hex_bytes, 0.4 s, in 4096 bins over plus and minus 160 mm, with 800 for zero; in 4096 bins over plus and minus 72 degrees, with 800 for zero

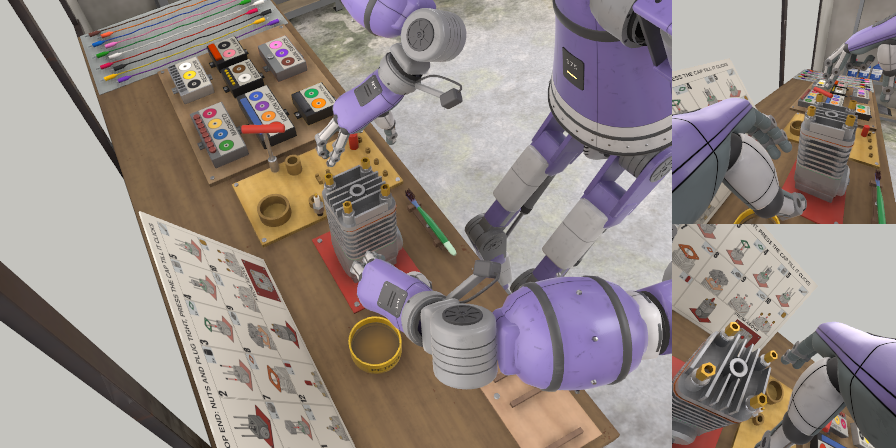R -32 643 628, -10 98 18, -95 -4 -31, 93, tips 15 -7 124, 24 99 126, 6 103 125, -10 40 66. L 14 677 405, 15 78 60, 91 13 -40, 49, tips 15 -15 124, 24 -78 126, 6 -79 125, -10 -41 66. Base. Camera 891, -9 80 59, 99 11 0

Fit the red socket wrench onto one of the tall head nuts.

57396A94D7D684D6666E98028D38047FE75E8048007328008008008008008008008008008007DC800800800800800800800800800800800800800800800
